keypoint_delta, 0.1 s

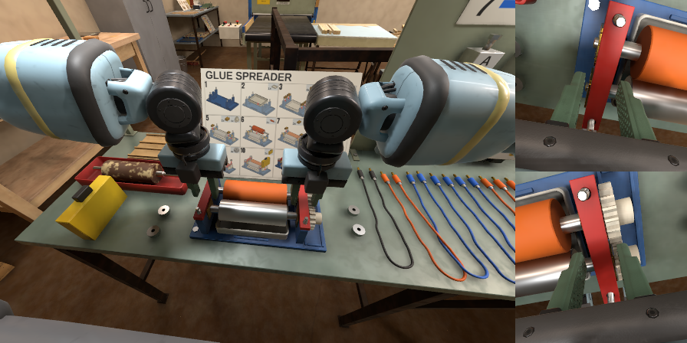R 101 331 237, 1 100 1, 100 -1 -9, 33. L -117 330 259, 0 100 0, 99 0 -10, 33. Base. Head 6 46. Camera 428, 0 72 70, 100 0 0

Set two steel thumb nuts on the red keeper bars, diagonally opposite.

R508479501495500490505500510 L493480497505500503495500497
